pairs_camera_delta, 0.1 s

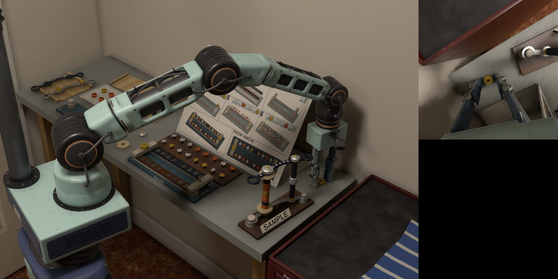R 323 108 1745, 1 83 56, -86 29 -42, 37. Base. Camera 1093, 0 -83 -56

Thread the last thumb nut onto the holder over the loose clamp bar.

position x=+0 y=+1 z=+0 rotation rx=+0.0 ry=+0.1 rz=+0.0 grip=-19 | base forward=+0 left=+0 turn_left=+0.0
